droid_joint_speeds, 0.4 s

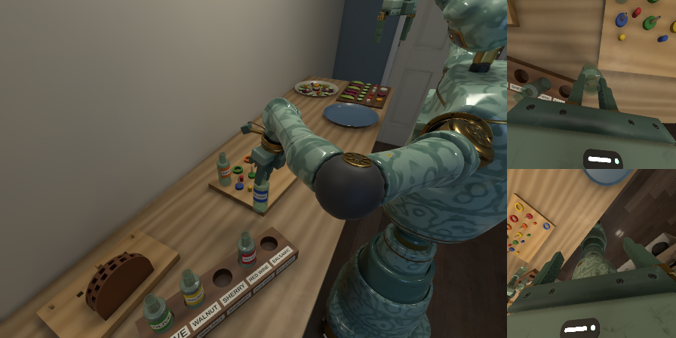R joints 164 57 -114 107 -106 149 -156, 310 -302 461, 0 0 -100, -56 -83 0, 110. L joints 123 69 -118 119 -122 92 13, 443 345 183, 23 6 -97, -14 -99 -9, 25. Torso joints 382. Base. Camera 131 814 653, 47 -64 -61, -82 -58 -2

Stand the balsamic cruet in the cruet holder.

[-0.01, 0.00, 0.00, 0.00, 0.00, 0.00, 0.01, 0.00, 0.16, 0.18, -0.07, 0.16, -0.26, 0.41, 0.42, 0.87, 0.002, 0.000, 0.000, 0.000]
